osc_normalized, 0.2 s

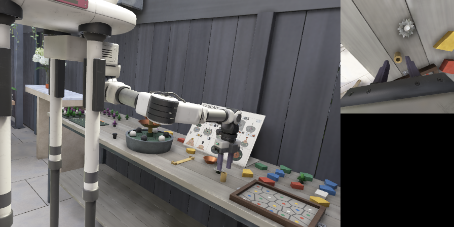R 601 -415 66, 1 0 -100, 96 -28 1, 44. Base. Camera -301 -890 446, 73 66 -17, 68 -72 11

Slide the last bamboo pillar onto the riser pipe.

[-0.001, -0.015, -0.039, 0.000, 0.000, 0.000, 0.21, 0.000, 0.000, 0.000]
